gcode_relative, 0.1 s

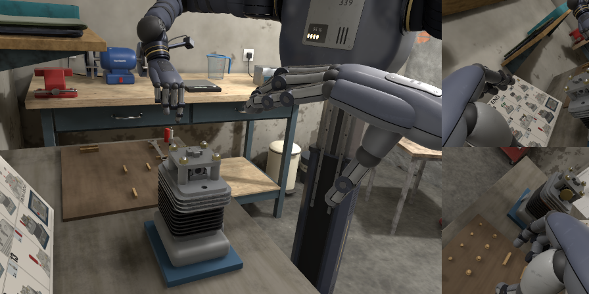R 329 -291 1041, 0 0 -100, 30 96 0, 34, tips 15 12 125, 15 80 126, 6 43 74, -10 40 66, -21 39 60. L 594 196 1166, 3 -65 -76, -4 76 -65, 96, tips 15 12 123, 21 -106 124, 4 -107 125, -13 -107 121, -28 -103 103. Base. Camera 895 335 1286, -72 -58 -36, -65 76 7

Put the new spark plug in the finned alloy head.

T1 G91 G1 X-13.8 Y-15.8 Z-6.0 A0.1 B-0.1 C2.5 S29.2
T1 M100 (thumb) 0.0 0.9 0.0
T1 M100 (index) 0.0 -2.0 0.0
